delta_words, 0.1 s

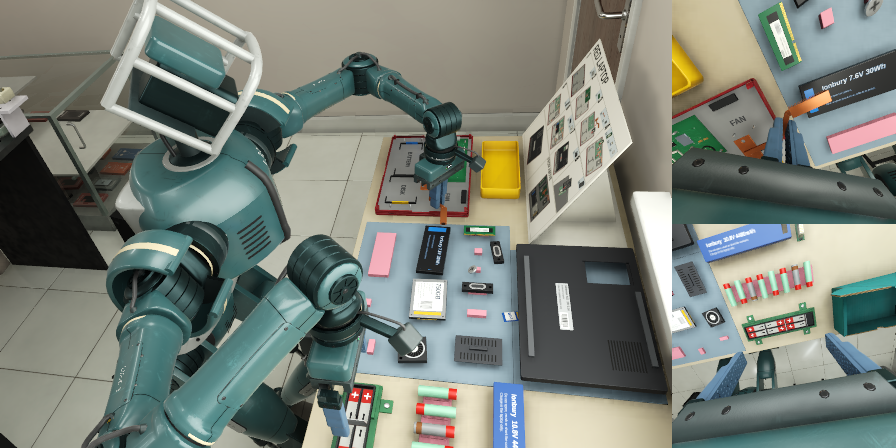R -74 612 390, -1 100 0, -21 0 -98, 110. L 110 805 959, -7 100 1, -75 -5 -66, 6. Base. Camera 866, -10 66 75, 99 15 0

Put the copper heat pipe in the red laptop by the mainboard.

R right 0 L right 27 away 46 cw 1 tipright 2 close 6 B500500500
